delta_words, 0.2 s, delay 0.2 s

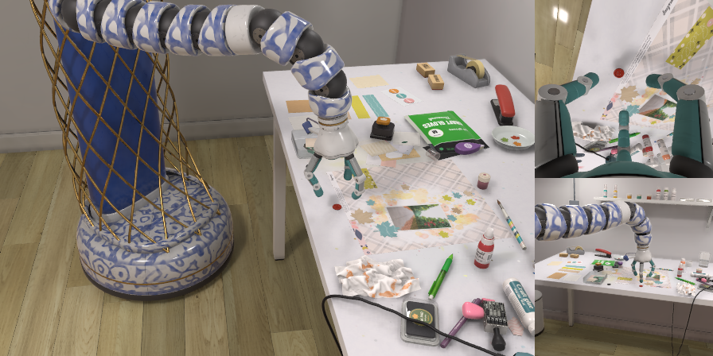R 155 738 1062, 17 99 -3, 98 -16 11, 74, tips 0 -48 147, 38 22 146, -37 22 145. Camera 1547, 0 56 83, 100 0 0

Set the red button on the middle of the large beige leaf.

R left 3 down 17 away 3 tipnear 4 ccw 9 tipleft 3 close 23t500516497i485491495m515491496
